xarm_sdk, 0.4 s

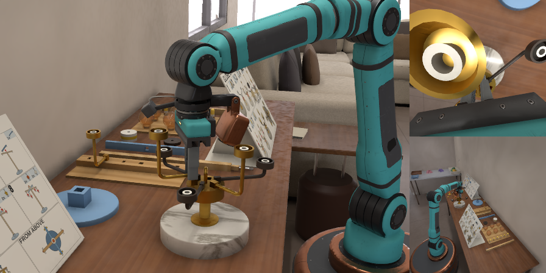R 377 634 150, 0 0 -100, 67 -74 0, 11. Base. Camera -48 1437 537, 42 -85 -32, -89 -45 2
arm.set_servo_cartesian([377.2, 634.0, 150.2, 180.0, -0.1, 42.0])
arm.set_gripper_position(86)
base.move(0.0, 0.0, 0.0)

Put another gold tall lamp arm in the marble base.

arm.set_servo_cartesian([377.4, 634.3, 134.0, 179.9, -0.2, 42.0])
arm.set_gripper_position(1)
base.move(-0.1, 0.0, 0.0)
